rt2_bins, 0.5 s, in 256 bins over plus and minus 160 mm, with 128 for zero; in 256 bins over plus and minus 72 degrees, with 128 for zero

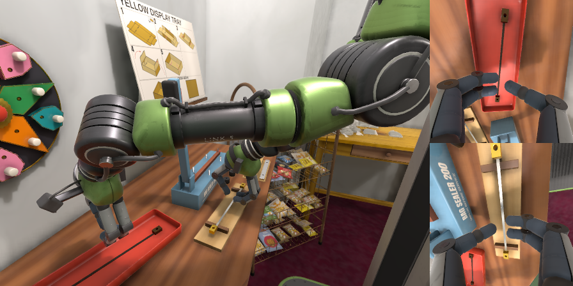R 411 151 49, 20 -2 -98, -97 10 -20, 14, tips 0 -16 130, 12 15 130, -12 15 131. L 589 389 78, 7 -2 -100, 93 -35 7, 9, tips 0 14 129, 12 -13 131, -12 -13 131. Base. Camera 296 620 382, 31 -88 -35, -94 -34 2

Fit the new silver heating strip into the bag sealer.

0 129 127 108 128 128 128 227 128 128 128 128 128 128 128 128 128 128 128 128 128 128 128 237 128 128 128 128 128 128 128 128 128 128 128 128
